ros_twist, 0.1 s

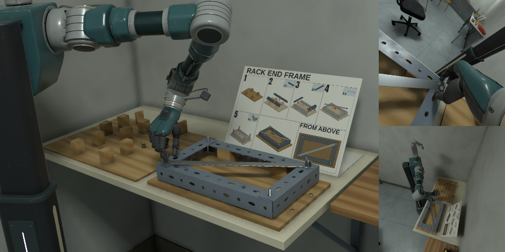R 128 -348 81, -1 0 -100, -89 45 1, 17, tips 15 23 124, 16 66 125, 6 43 74, -10 40 66, -21 39 59. Base. Camera -1122 -646 633, 92 17 -34, 15 -99 -7

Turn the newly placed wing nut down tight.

twist: {linear: {x: 0.119, y: 0.046, z: -0.002}, angular: {x: 0.00, y: 0.00, z: 0.00}}
gripper: {position: 0.020}
thumb: {thumb_x: 0.000, thumb_y: 0.000, thumb_z: 0.000}
index: {index_x: -0.005, index_y: 0.015, index_z: 0.001}
middle: {middle_x: 0.000, middle_y: 0.000, middle_z: 0.000}
ring: {ring_x: 0.000, ring_y: 0.000, ring_z: 0.000}
little: {little_x: 0.000, little_y: 0.000, little_z: 0.000}
cmd_vel: {linear: {x: 0.000, y: 0.000}, angular: {z: 0.00}}
